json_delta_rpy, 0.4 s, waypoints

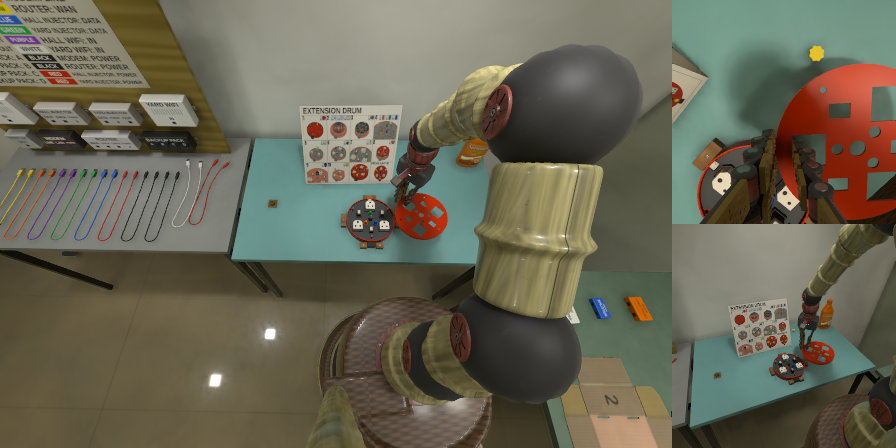R 502 -75 99, 0 -2 -100, -77 -64 2, 16. Base. Camera 39 185 860, 45 -4 -89, -8 -100 0

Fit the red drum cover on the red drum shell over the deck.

{"arm": {"position": {"x": 40.0, "y": 85.1, "z": -11.5}, "rotation": {"roll": 0.9, "pitch": -0.4, "yaw": -33.7}, "grip": 0.05}}
